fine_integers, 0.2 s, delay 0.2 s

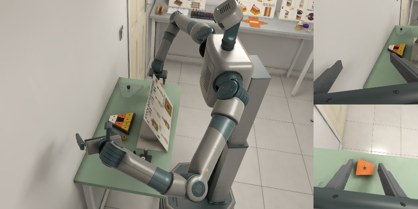R 291 -559 41, -13 -43 -89, -96 28 0, 66. L 669 322 459, 34 -81 -48, -94 -32 -12, 128. Base. Camera 522 1122 1350, -10 -73 -67, -99 9 5
29106,-55866,4119,16404,-21922,3878,6584,66923,32209,45919,18565,-14241,11981,12800,0,0,0

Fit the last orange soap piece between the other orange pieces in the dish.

29100,-55879,3320,16411,-21937,3883,4084,66918,32209,45923,18552,-14231,11988,12800,-4,-1,1
